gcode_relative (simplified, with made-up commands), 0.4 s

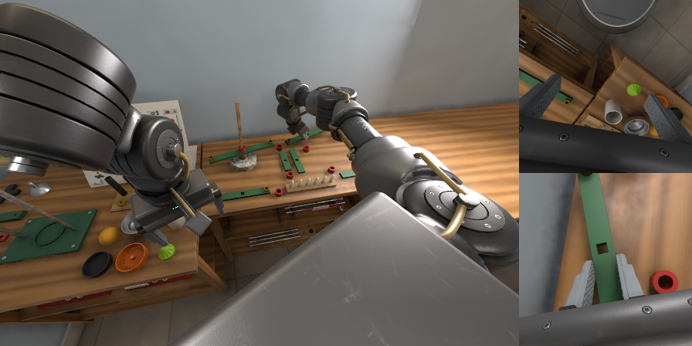R 599 -622 40, -4 -58 -82, -100 7 0, 29. L 317 -9 252, 0 0 -100, 0 100 0, 110. Camera 116 -43 592, 54 -35 -76, -54 -84 0

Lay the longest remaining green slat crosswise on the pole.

T1 G91 G1 X-1.0 Y57.0 Z57.1 A0.1 B0.2 C13.9 S18.1
